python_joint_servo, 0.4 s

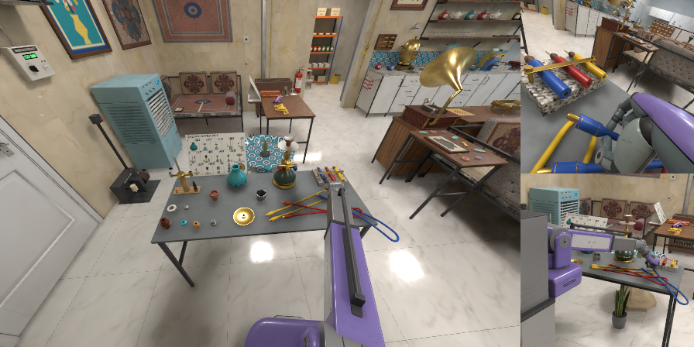R joints 16 78 191 -22 -41 65, 805 -238 44, 29 16 -94, 47 -88 -1, 0, tips 17 36 104, 19 58 104, 7 32 70, -8 28 64, -17 31 56. Torso joints 629. Base. Camera 41 175 858, 76 4 -65, 5 -100 0
arm.servo_j([0.276, 1.361, 0.191, -0.381, -0.722, 1.131])
arm.gripper.move(0.000)
arm.move_thumb(0.017, 0.036, 0.104)
arm.move_index(0.019, 0.058, 0.104)
arm.move_middle(0.007, 0.032, 0.070)
arm.move_ring(-0.008, 0.028, 0.064)
arm.move_little(-0.017, 0.031, 0.056)
torso.move(0.629)
base.move(0.000, 0.000, 0.000)

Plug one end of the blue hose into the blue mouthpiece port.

arm.servo_j([0.272, 1.358, 0.223, -0.484, -0.775, 1.287])
arm.move_thumb(0.021, 0.058, 0.089)
arm.move_index(0.024, 0.037, 0.087)
arm.move_little(-0.017, 0.031, 0.057)
